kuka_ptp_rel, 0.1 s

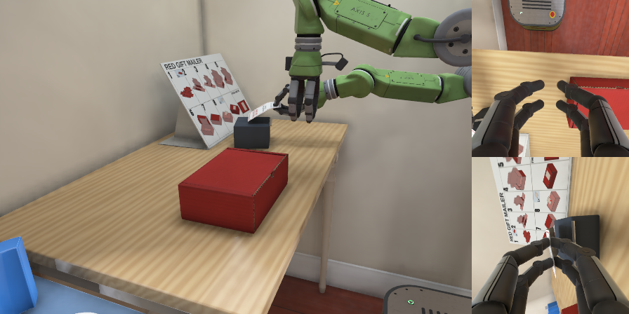R joints -15 -16 16 97 147 31 18, 607 -103 132, 95 7 -29, -29 -2 -96, 0, tips 18 -6 146, 18 5 146, -18 9 147, -18 -1 144. L joints -11 -22 84 50 54 -142 -23, 480 120 156, 3 1 -100, -1 100 0, 19, tips 18 18 146, 18 -17 146, -18 -18 146, -18 18 146. Torso joints 728. Base. Camera 309 938 357, 37 -86 -35, -92 -38 -3

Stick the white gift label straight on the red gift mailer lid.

R: PTP_REL {A1 0.27, A2 -0.71, A3 2.62, A4 1.84, A5 1.67, A6 6.12, A7 -5.04}
L: PTP_REL {A1 0.00, A2 0.05, A3 -0.02, A4 -0.04, A5 0.00, A6 0.00, A7 0.00}
L: GRIP(19.2)
